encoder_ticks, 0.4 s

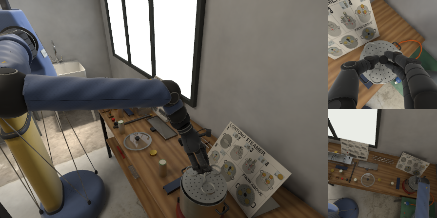R joints 101 88 -112 88 -57 -20 -143, 679 -931 327, 35 -35 -87, -66 -75 3, 11, tips 0 -18 176, 15 14 178, -15 18 178. Torso joints 908. Base. Camera 296 -1335 916, 38 77 -51, 90 -44 -1
3200,3044,773,3049,1396,1818,426,11,0,-18,176,15,14,178,-15,18,178,908,0,0,2048

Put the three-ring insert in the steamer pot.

3228,3035,690,3042,1450,1821,432,0,0,5,165,15,-4,170,-15,-5,168,907,0,0,2048
